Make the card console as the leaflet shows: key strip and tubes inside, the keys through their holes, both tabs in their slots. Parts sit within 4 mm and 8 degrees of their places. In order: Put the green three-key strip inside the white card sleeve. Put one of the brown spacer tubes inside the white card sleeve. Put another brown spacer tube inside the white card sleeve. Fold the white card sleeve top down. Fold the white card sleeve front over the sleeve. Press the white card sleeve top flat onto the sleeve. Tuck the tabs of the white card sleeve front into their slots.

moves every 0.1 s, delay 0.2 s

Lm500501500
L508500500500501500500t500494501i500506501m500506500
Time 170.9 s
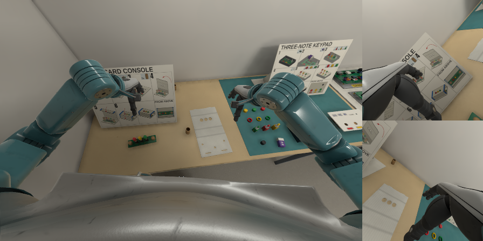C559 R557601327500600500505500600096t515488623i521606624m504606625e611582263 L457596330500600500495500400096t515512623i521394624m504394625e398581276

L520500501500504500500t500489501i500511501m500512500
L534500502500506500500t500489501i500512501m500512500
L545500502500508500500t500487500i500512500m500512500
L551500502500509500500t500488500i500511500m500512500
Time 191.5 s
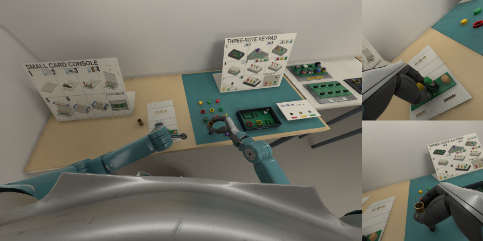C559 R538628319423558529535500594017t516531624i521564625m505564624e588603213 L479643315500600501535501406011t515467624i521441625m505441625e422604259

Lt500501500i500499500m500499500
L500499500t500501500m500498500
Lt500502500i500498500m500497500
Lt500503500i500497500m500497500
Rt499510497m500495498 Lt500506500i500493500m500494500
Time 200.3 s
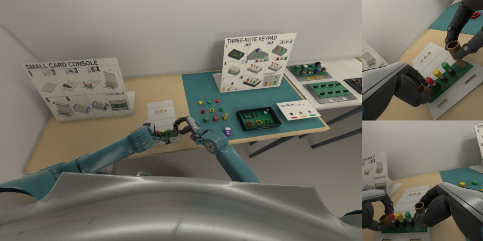C559 R495635319418558505507500600017t516532624i521564625m504564624e573609231 L466641313496600500519501402019t515472624i521438625m504437625e407599255

L500494500i500494500
L500489500m500496500
L500481500
L500475500
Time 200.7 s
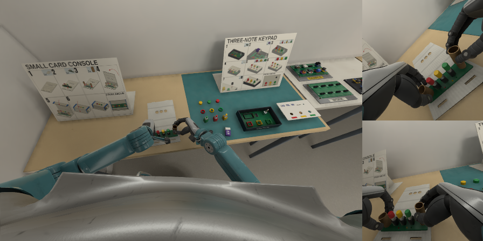C559 R495636319418557505507500600017t516532624i521564625m504564624e573609232 L466639313496600500519501402029t515476624i521432625m504431625e407599255

L500475500i500499500e501497511
L500479500e502497511
L500487501e502498506
Le502499502
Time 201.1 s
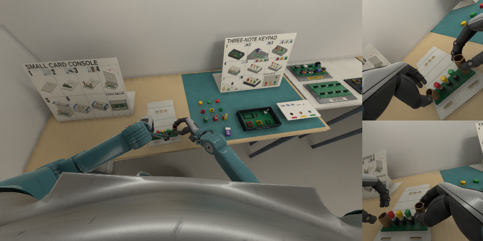C559 R495636319418557505507500600017t516532624i521564625m504564624e573609232 L466630313496600501519501402032t515476624i521430625m504429625e407598258

hold
hold
L500500500
Lt500502500i499498501
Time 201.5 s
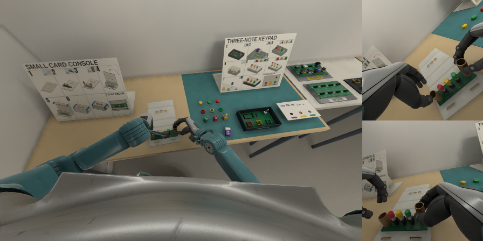C559 R495636319418557505507500600017t516532624i521564625m504564624e573609232 L466627313496600500519501402032t515477624i521429625m504429625e407597260

Lt500509501i498489502m500508496
Lt500521502i497477502m501519479
Lt500529499i495474499m502526460
Lt501524497i496477496m502518461
Lt500516497m501506476
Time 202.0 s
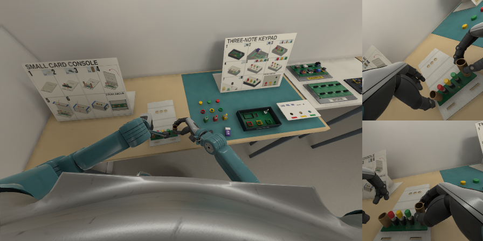C559 R495636319418557505507500600017t516532624i521564625m504564624e573609232 L466627313496600500519501402048t515492626i519411628m505445611e407597260

Lt500508498i499494498m500502491
Lm500500495
Lm500499495
hold
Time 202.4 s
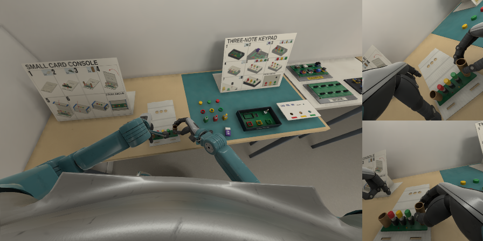C559 R495636319418557505507500600017t516532624i521564625m504564624e573609232 L466627313496600500519501402071t515512623i515394624m506457578e407597259

hold
R498501498505499497500 L501499508500504500500t501490502i500510502
R497502495509499495500 L502499517500509499500t501484502i500516501
R497504496 L503499526500514499500t500485499i500516496
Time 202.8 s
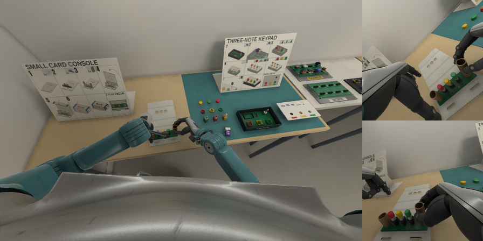C559 R495636319419558506507499600017t516532624i521564625m504564624e573609232 L466627313496600500519501402072t515512623i515395624m506456574e407597260

R499505498 L504499530499517498500t500488493i500512490
R500508500 L505499532499518498500t500489486i501511483
R500508500 L506499531500519498500t501490490i500504497
R500508500t499510497 L507500528500519499500t500496498i500503499m500501499
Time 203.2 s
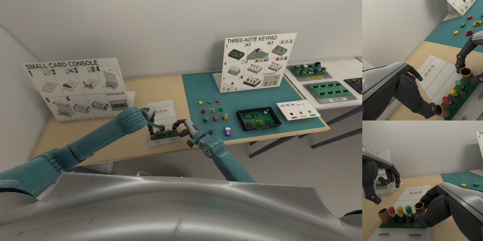C559 R494638318421560510506492599017t516532624i521564625m504564624e573609229 L467627324498600500498500400041t515492620i516416618m506456574e405594264

R500506500 L507500527500519499500t500498495i500501496m500501500
R500504500 L507500525500518499500t500499497i500501498
R500503500 L508500524500518499500t500495497i500503500m500500498e499487517
R500502500 L509501522500519499500t500500498i500500499m500500501
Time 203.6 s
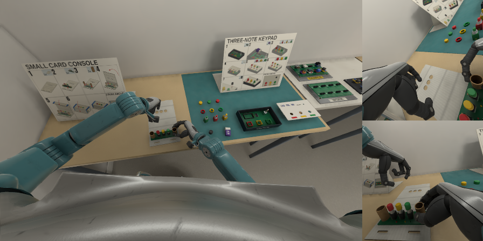C559 R494641317421560509506492600017t515532624i521564625m504564624e573609230 L470627336499600500471500404031t516485611i516422611m506457574e403589271

R500502500 L511503522500519499500t499500501i500502498m500499500
L513506522500519499500t499498500i500504497m500500498
L515508521500518500500t499502500i499498500m500500501
L516511520500518500500t500499499i500500499m501500500
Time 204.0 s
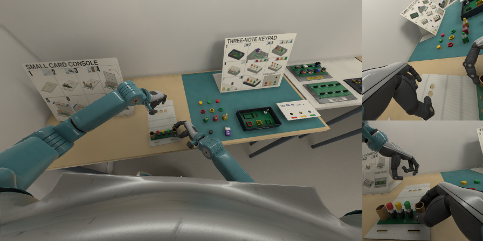C559 R494642318421560509506492600017t515532623i521564625m504564624e573609230 L475628346500600500446500416029t515484610i516423610m506456574e405584279

L516513519500519500500t501502497i500497498m500500502
L515516517501519500500t500501500i500500499
L514517515501519500500t500497500i500503499m500500498
L512519511500519500500t500500499i500499500m500500501
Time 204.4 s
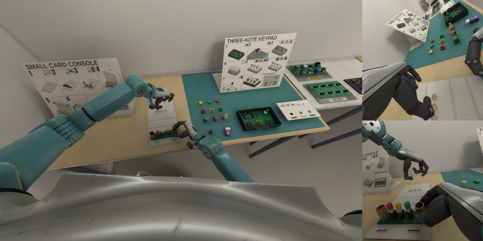C559 R494642318421560509506492600017t515532623i521564625m504564624e573609230 L481632354500600499426499433029t516484608i516422608m506457574e412582287

L509519507500518500500m500500501
L505519503501515499500
L502517500501512499500
L501514498500508500500
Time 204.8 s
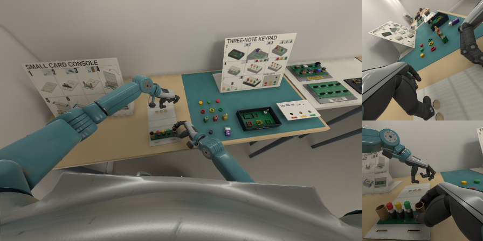C559 R494642318421560509506492600017t515532623i521564625m504564624e573609230 L486640358500600500411500454030t515484608i516422608m506457574e421580292

L501510498500505501500
L500505499
L500502500500501500500
hold
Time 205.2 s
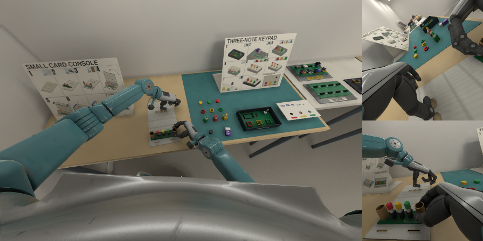C559 R494642318421560509506492600017t515532623i521564625m504564624e573609230 L486646358500600500407500464030t515484607i516421608m506457575e425581293

L500500500
hold
Rt500514495i500491497m500494498 L499503500
R500502500t500516495i500490497 L499508501
Rm500493498 L499511501
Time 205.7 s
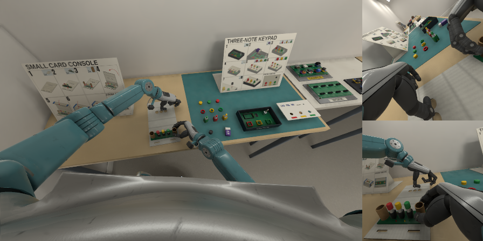C559 R494642318421560509506492600017t515532623i521564625m504564624e573609230 L486646358500600500407500465030t515484607i516421608m506457575e426581293

Ri499490497 L500510500
L500507500
L500504500
hold
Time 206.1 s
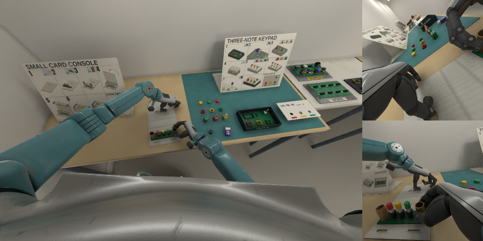C559 R494642318421560509506492600016t516533623i522564625m504564625e573609230 L486649358500600500407500464030t515484607i516421608m506457575e428582293

R500502500 L500501500
Lt501496499i501505500
hold
Lt501496500
Lt500500499i500501500
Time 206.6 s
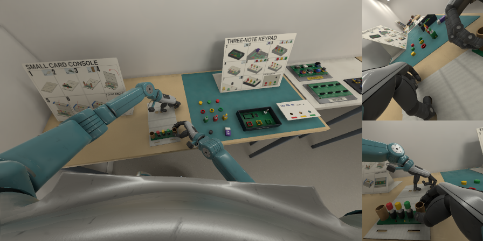C559 R494642318421560509506492599016t516533623i521564625m504564625e573609230 L486650358500600500407500464029t516483607i516422608m506457575e428583293

L500501500t500496499i500505499m500500499
Lt501492498i501509497m500500497
Lt501488497i501511496
Li502511496m500500497
L500499500502500501500i502512496m500500497
L500495500505499501500t502489497m500500497
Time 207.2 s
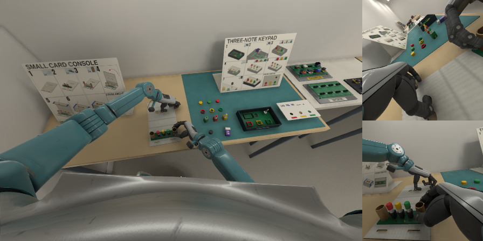C559 R494642318421560509506492599016t516533623i521564625m504564625e573609230 L486650358500600500406500465026t515481607i516425608m506457572e428582293

L500491499509499502500m500500497
L501488498512500502500
L501487497515500502500m500500497
L501486496516499502500e478502490
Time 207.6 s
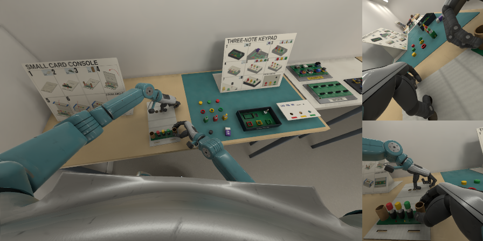C559 R494642318421560509506492600016t516533623i521564625m504564625e573609230 L486648358498600509406501465025t515481607i517425608m506456568e425583291

L501486495516499503500m500500497
L502487494516500503500
L502488493516500503500
L502488493516500503500m500499498
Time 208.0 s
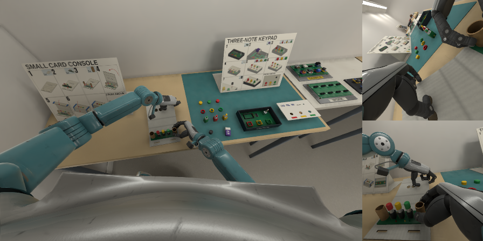C559 R494642318421560509506492599016t516533623i521564625m504564625e573609230 L486642357494595532406505465025t515481607i517425608m506456565e416584287

L502488492516500502500
L502489491516500502500
L501490491516500503500
L502490490516499503500
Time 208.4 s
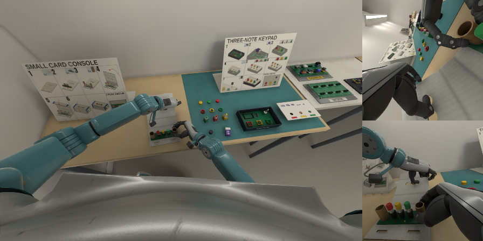C559 R494642318421560509506492600016t516532623i521564625m504564625e573609230 L486636355490585553406509468026t515481607i517425608m506455563e412588280

L501493492513499502500t501494498i501506498
Lt499500500i500501500
L500500499t500501500i500499500
Lt500502501i500498500
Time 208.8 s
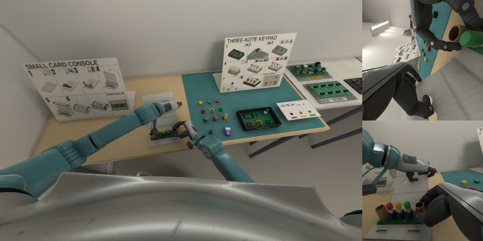C559 R494642318421560509506492600016t516532623i521564625m504564625e573609230 L487632352487572568406512469026t515481607i517425608m506455563e412594271

Lt500503501i499496500m500501504
Lm500502507
Lt501502499m500501509
Lt501501499
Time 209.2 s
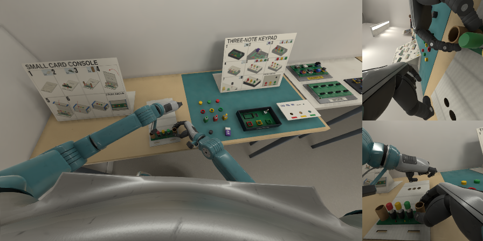C559 R494642318421560509506492600016t516532623i521564625m504564625e573609230 L487632352487572568406513469029t515483608i516422608m506456565e412595271

L499500501498500499500m500499504
Rt498515495m500492497 L499498501495500497500
L498497502491500494500m500500502
L498497502487499492500
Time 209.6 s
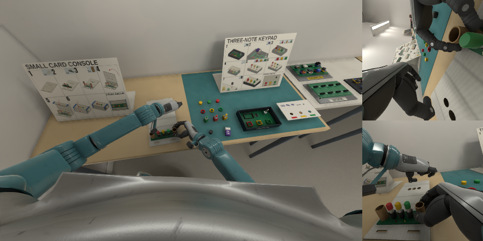C559 R494642318421560509506492600016t516532623i521564625m504564625e573609230 L487632352488573567406513469030t516484607i516422608m506457573e412594271

L497497503485499491500
L497497503484498491500
L496497503484498491500t500501501
L497498503484497491500
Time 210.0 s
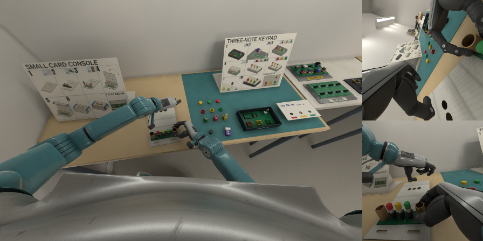C559 R494642318421560509506492600016t515532623i521564625m504564624e573609230 L486632352496585552408517465030t516484607i516421608m506457574e409590275

L496498503484496491500i500499501
L497498503484496491500
L497498503484495492500t500501501
L497498504484495493500
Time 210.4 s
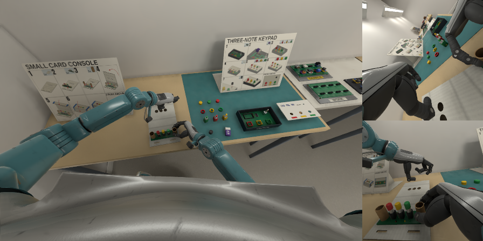C559 R494642318421560509506492600016t515532623i521564625m504564624e573609230 L485631352506595531412520456031t516485608i516421609m506457574e407585280

L496499504484494493500i500500501
L496499504485492493500
L495500504485490495500
L495499505486489497500i500499500
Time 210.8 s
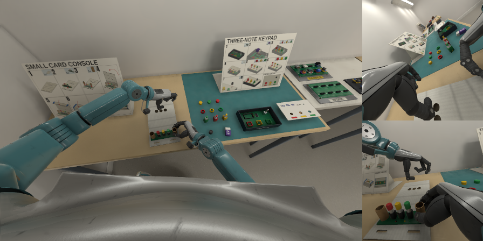C559 R494642318421560509506492600016t515532623i521564625m504564624e573609230 L484630353515598510419518445032t516486609i516420610m506457574e408582284

L495500505489488500500t499501501i499499501
L495501506492486503500
L495502509494485506500
L496502512495486509500
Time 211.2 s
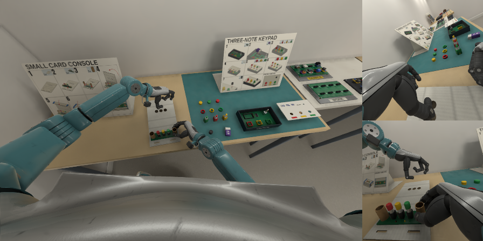C559 R494642318421560509506492600016t515532623i521564625m504564624e573609230 L482630354518598495430509430033t515486609i515419610m506457574e409581286

L496503514496486510500
L497504514496486510500
L497504515496486510500t500501501i500500501
L497505515495486509500
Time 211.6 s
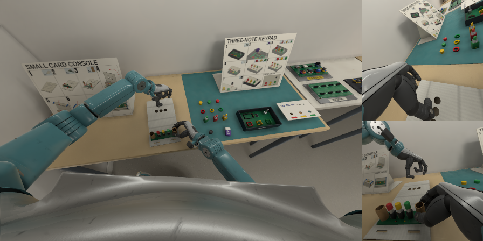C559 R494642318421560509506492600016t515532623i521564625m504564624e573609230 L480631359507599490446496416034t515487610i515419611m506457574e414580289

L497505515495485509500
L497507514495485508500
L497509513495485507500
L497511512494485505500
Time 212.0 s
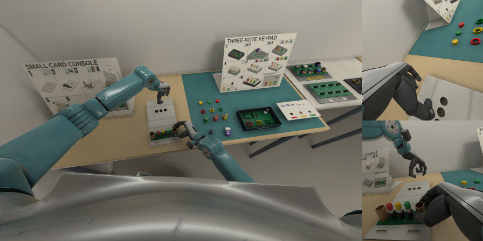C559 R494642318421560509506492599016t515532623i521564625m504564624e573609230 L478633365497599483466483407035t515488611i515419612m506457574e423578294

L497512510494486503500
L497511508494489502500
L498509505495492501500
L499506503497495500500
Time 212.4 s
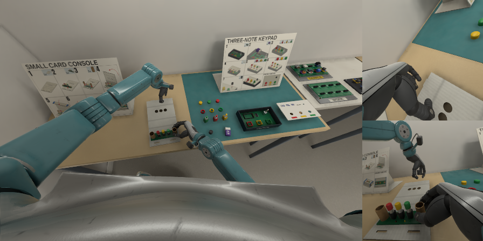C559 R494642318421560509506492600016t515532623i521564625m504564624e573609230 L477638369496596474487473405035t515488611i515419612m506457574e433576299

L499504502
L500502501499499500500
hold
L500500500
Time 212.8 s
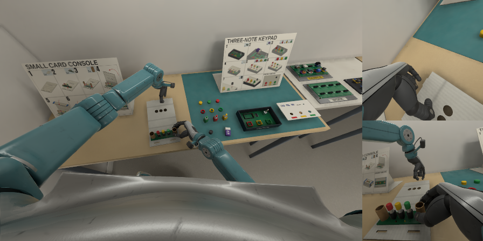C559 R494642318421560509506492600016t515532623i521564625m504564624e573609230 L476640370498595469493469405035t515488611i515419612m506457574e438574300

hold
hold
hold
L500505500501500500500
L500510499
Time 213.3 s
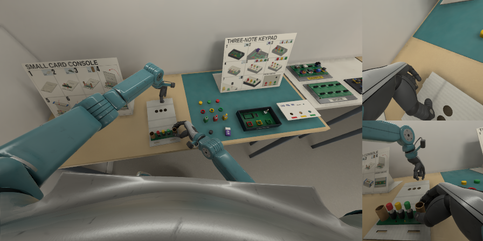C559 R494642318421560509506492600016t515532623i521564625m504564624e573609230 L476640370498595469493469405035t515488611i515419612m506457574e439574300

L500511498
L501509496
L501505493
L502502490
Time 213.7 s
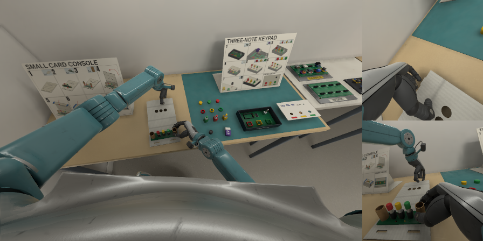C559 R494642318421560509506492600016t515532623i521564625m504564624e573609230 L476644370498595470493469405035t515488611i515419612m506457574e439575300

L502500489
L502496489t500501502i500498502e487502497
L502481490
L501467491t500502504i500497504
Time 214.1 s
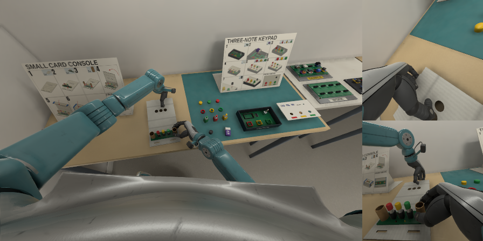C559 R494642318421560509506492600016t515532623i521564625m504564624e573609230 L477644366498595470493470405035t515488611i515419612m506457574e436578298

L502459487502499500500t500502504i500497505
L504458482503498500500t500502503
L505460475505498499500t500504506i500496507
L506464471506498499500t500502504i500499505
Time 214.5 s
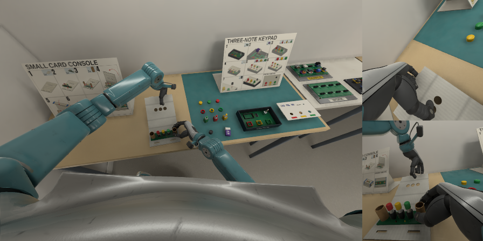C559 R494642318421560509506492600016t515532623i521564625m504564624e573609230 L478631360498596472494472404040t515490615i515414617m506457574e429577297

L506470466507498500500t500504506i501497507
L507476462506498500500t501502504i502501504
L508483462506498500500t500505503i502498503
L507490465506498500500t501505501i501499501e492506492
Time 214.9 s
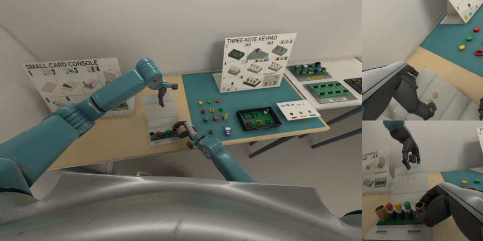C559 R494642318421560509506492600016t515532623i521564625m504564624e573609230 L480616349499598482497482402049t515495622i515406625m506457574e420578294

L507493468505498500500t502505501
L506496471504498500500t500503501
L506501475503499500500i500503501
L505507478503500501500i500504501
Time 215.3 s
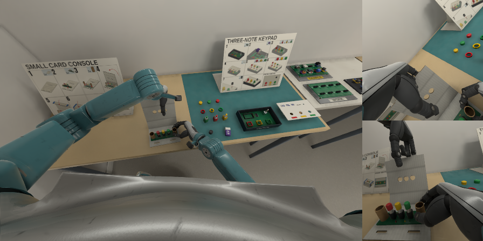C559 R494642318421560509506492600016t515532623i521564625m504564624e573609230 L483611335500600491501491400056t517500624i516402626m506457574e416580291

L505512480m500499500
L504516482i500506501
Ri499490497m501492496 L503517486i499506500
L503515489
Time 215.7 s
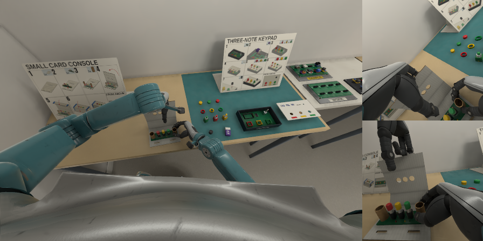C559 R494642318421560509506492600016t515532623i521564625m504564624e573609230 L485612327500600497502497400057t515501625i516403626m506457574e416583288

L502512491
L502510490i500507500
L503507483498502500500i500508500
L504504473497504500500i500509501e499504495
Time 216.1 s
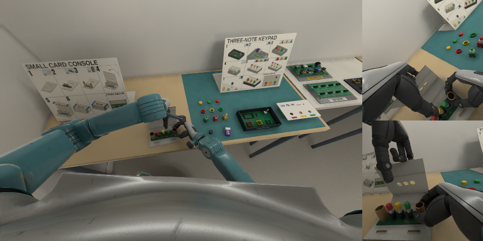C559 R494642318421560509506492600016t515532623i521564625m504564624e573609230 L485616323500600497502497400057t515501625i515402625m506457573e416586285

L504505468494506500500i500511501m499499502e498504495
L504506469492507500500m500500501e499504494
L503507474491508501500
L503507479492507501500i500501501
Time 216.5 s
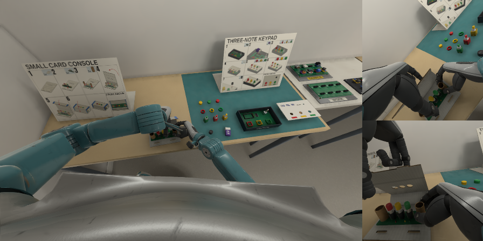C559 R494642318421560509506492600016t515532623i521564625m504564624e573609230 L487617312500600492496492400053t515501625i515410625m506456575e416587283

L502507484495505500500i500500501
L502507487i501500501
L502505492i501500500
L501502497
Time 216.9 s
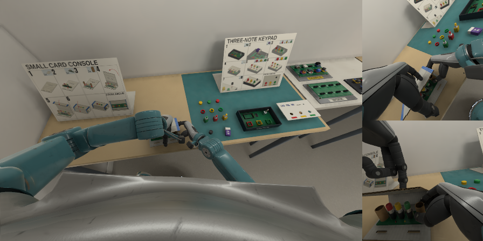C559 R494642318421560509506492600016t515532623i521564625m504564624e573609230 L488620303498599483488483402054t516501625i515408626m506456575e415589281

Li501500500
hold
Li500499500
Rt499507498i500495499m500496499
R501501500t500499500i500499500m500499500
R501500500i500501500m500501500
Rt500499500i500502500m500502500
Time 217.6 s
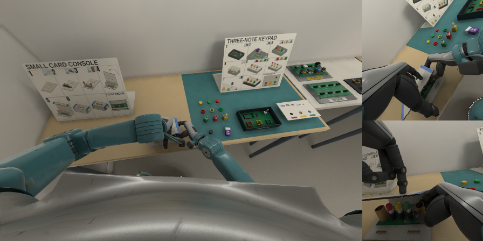C559 R494642318421560509506492600017t515532623i521564625m504564624e573609230 L488621302498599483488483402055t515501625i515407626m506456575e415590280

Rt500499500i500502500m500502500 L500500500500501500500i500499500
Rt500498500i500503500m500503500 L499501500500503500500
R503500500t499494500i500504500m500505500 L498501501500505500500
R509499499501500500500t499494500i500504500 L497501501500507500500
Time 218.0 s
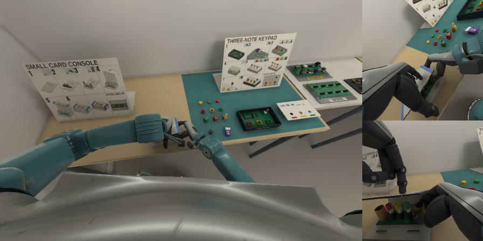C559 R494642317421560509506492600022t516529624i521566625m504566624e573609230 L488621302498599484487483402055t515501625i515406626m506456575e415590280

R519496498t500493501i500504500m500505501 L497501501500510500500
R530491496t500494501i500505500m500504501 L496501500499513500500
R528487500496499499500t500494500i500505500m500505500 L496502499499514500500
R514484509490496499500t500493500i500507500m500506500 L496502499500514500500
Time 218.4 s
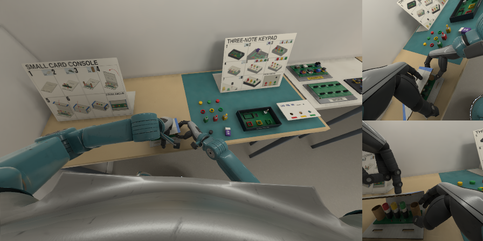C559 R500641317421560510506491599034t515522624i521571625m504572625e577609229 L487621302496599484475484405055t515501625i515406626m506456575e412588280

R502484517485494499500t500496500i500503500m500504500 L496502500500515500500i501500500
R498487519483494498500t500494500i500506500m500506500 L495502500500515500500
R498490518483494498500t500496500i500504500m500504500 L496502500500514500500
R498492518484493498500t500495500i500505500m500505500 L496502500500514500500
